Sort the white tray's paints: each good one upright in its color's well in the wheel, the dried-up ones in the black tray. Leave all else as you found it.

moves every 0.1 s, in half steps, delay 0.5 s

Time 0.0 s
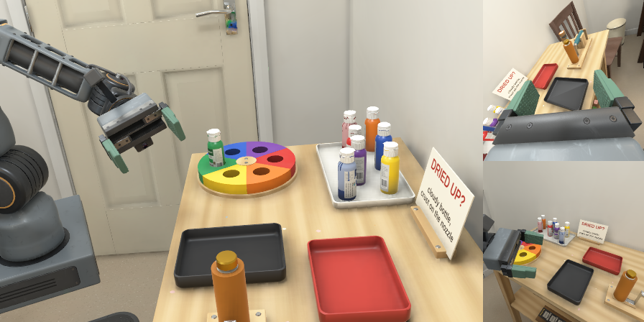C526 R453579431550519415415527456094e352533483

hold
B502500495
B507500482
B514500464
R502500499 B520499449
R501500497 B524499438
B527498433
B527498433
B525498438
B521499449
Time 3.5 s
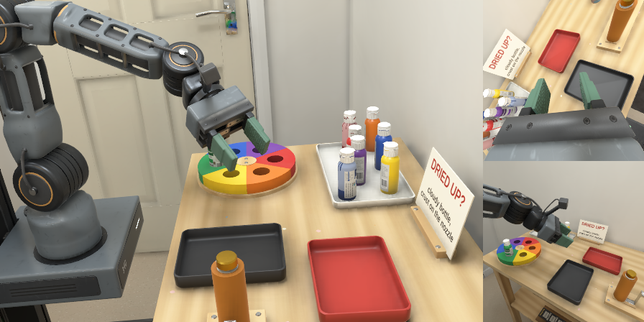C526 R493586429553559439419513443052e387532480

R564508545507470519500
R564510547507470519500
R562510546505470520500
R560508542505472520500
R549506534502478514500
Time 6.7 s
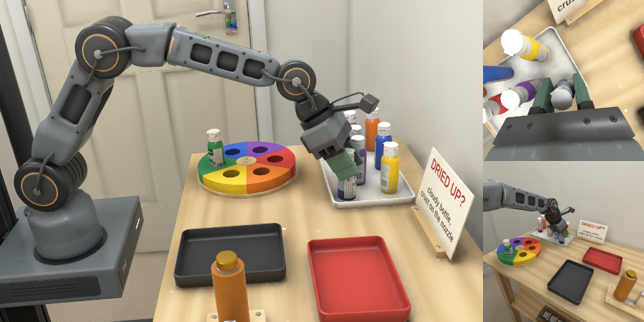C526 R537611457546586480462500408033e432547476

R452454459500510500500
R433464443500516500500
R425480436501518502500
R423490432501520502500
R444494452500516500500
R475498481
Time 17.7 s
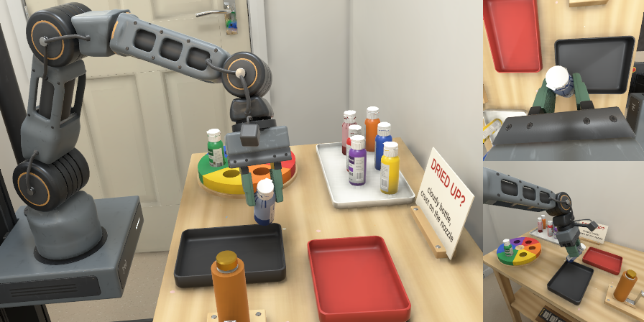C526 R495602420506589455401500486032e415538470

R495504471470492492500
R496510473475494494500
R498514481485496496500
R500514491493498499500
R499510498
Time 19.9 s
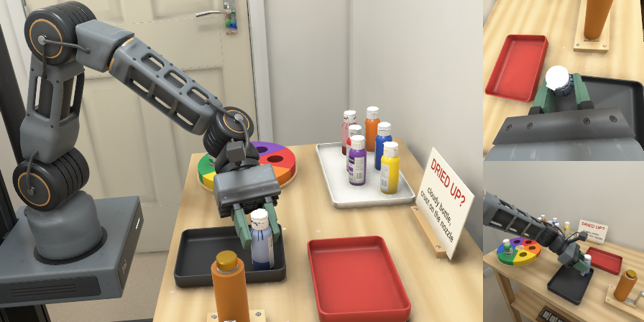C526 R493612408522557421404500473032e414538471

hold
hold
hold
R500498500
hold
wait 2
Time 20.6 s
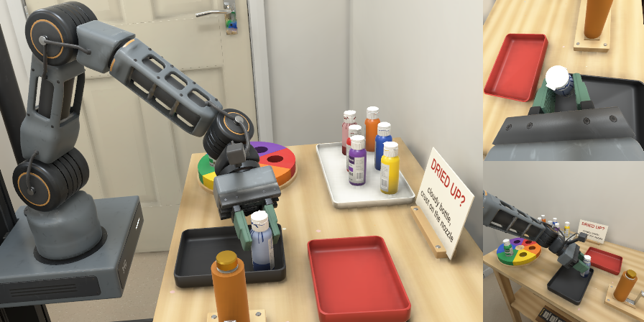C526 R493612408522557421404500473037e415538471

R500478500
R500454500500498500500
R502426504504490500500
R505410506508482503496
R510398515511474504500
R517402527512468506500
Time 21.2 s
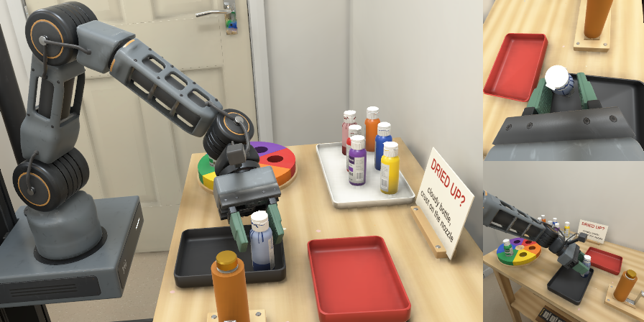C526 R493612408522557421404500473045e415538471

R535428550512468506500
R550460572510468506500
R561490586511466508500
R564506592511466508500
R563512594511468508500
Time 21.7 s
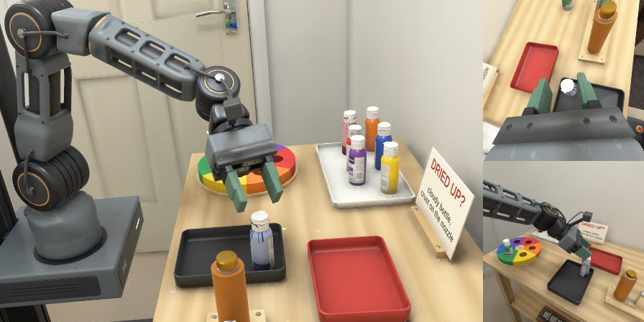C526 R495592410531562428408500461045e404534474

R564514596509468509500
R563514594509468509500
R562514592509468509500
R560512593507468510500
R560514593507468510500
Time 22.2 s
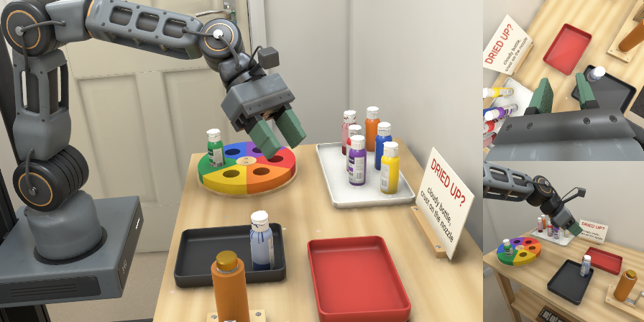C526 R508583429546571446423500436041e404534476

R561514595507466510500
R559514591505468511500
R556516590505470511500
R552518581505472511500
R537522560503478507500
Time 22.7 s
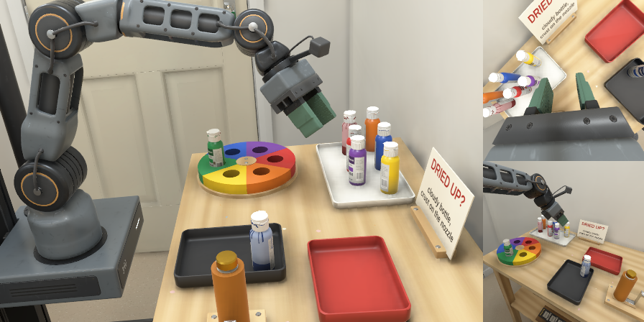C526 R524585454552578466445500416041e414537478

R524528537503486505500
R511524519501494502500
R505520506500498500500
R501514502500498500500
R501508497
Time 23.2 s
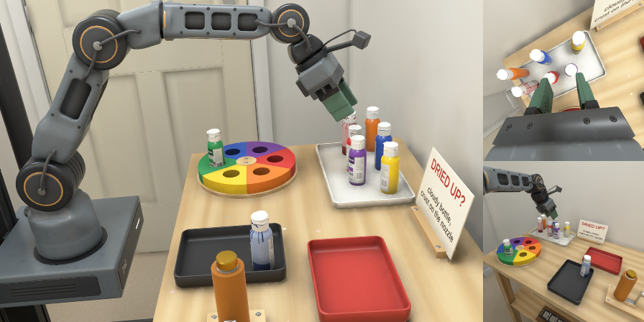C526 R540589479550585485471500404041e430545482

R501504497
hold
hold
hold
hold
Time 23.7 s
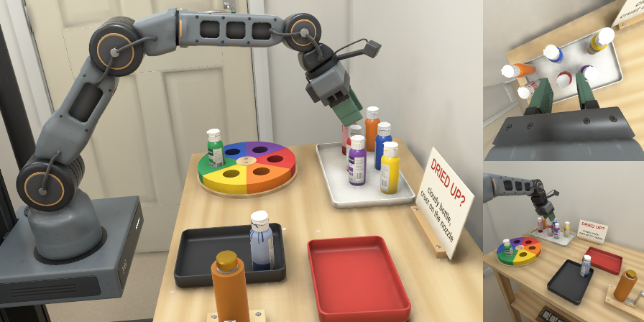C526 R543595484549587489478500402041e434548484

R507514501
R512530501
R513544500
R509550500
R507546501
R503536501500500500488
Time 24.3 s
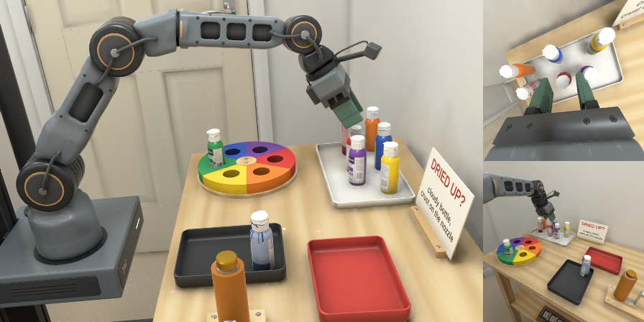C526 R543596484549586489479500402041e434548484

R500526500
R499516498
R500506500
hold
hold
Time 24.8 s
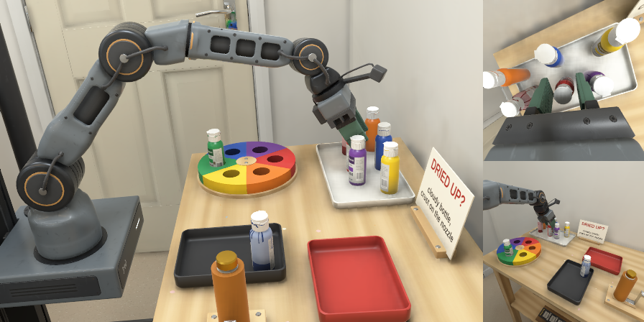C526 R546608484549587489479500402041e438551484

hold
R500500500500500500497
R500500500500500500497
R500500500500500500497
R500500500500500500497
R500500500500500500497
R500490500500500500497
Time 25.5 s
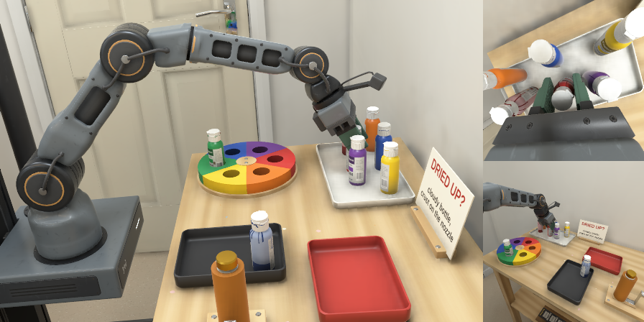C526 R546611484549586489479500402032e438552484

R498472501500500500497
R484454503500500500497
R457446507500498500500
R431452513500496500497
R410468516500496500500
R403484520501494502500
R400486519501494502500
R405488519501496502500
R411494518501496502500
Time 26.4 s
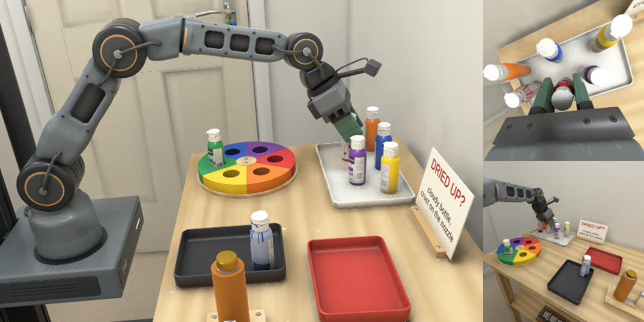C526 R542602485549586489479500402032e433548484

R429506514500496500500
R455516508
R480520505499498503500
R492518502
R497514499
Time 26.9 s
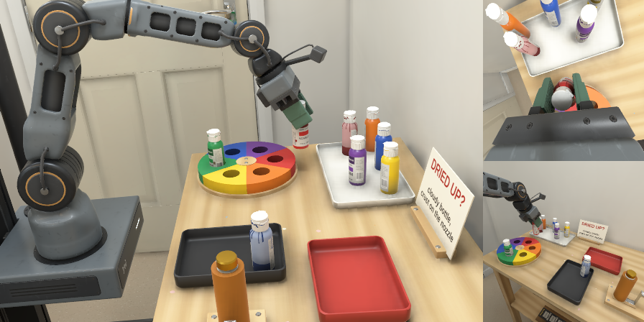C526 R516596490550586492484500401032e409536483

R500510500
hold
hold
hold
hold
